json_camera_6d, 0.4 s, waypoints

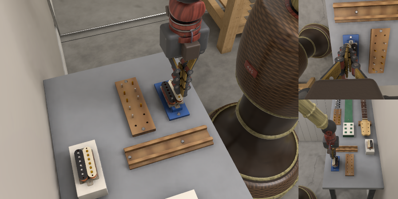R 75 -31 732, 2 65 76, -95 25 -19, 0. Camera 644, 0 -60 -80
{"arm": {"position": [0.075, -0.031, 0.732], "rotation": [0.310, 0.720, -0.621, -0.951, 0.249, -0.185], "gripper": 0.000}}

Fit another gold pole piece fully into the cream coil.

{"arm": {"position": [0.076, -0.019, 0.750], "rotation": [0.309, 0.719, -0.622, -0.951, 0.253, -0.180], "gripper": 0.000}}
